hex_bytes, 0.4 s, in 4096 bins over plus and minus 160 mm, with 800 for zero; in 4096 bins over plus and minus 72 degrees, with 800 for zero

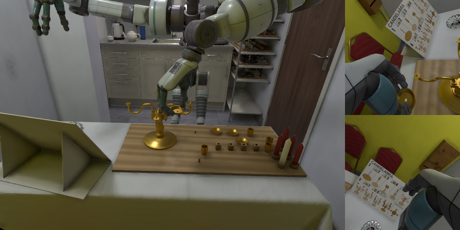R -469 79 900, 0 100 1, -16 0 -99, 119, tips 21 -14 152, 30 130 154, 6 130 155. L 15 309 666, 15 98 15, 81 -21 55, 35, tips 22 -29 153, 34 -85 154, 9 -85 154. Base. Camera 565, 1 46 89, 100 -1 0

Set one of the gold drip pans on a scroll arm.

80080080080080080000080080080080080080080080080096D5367B97EF80E7A9D41800800800800800800800800800800800800
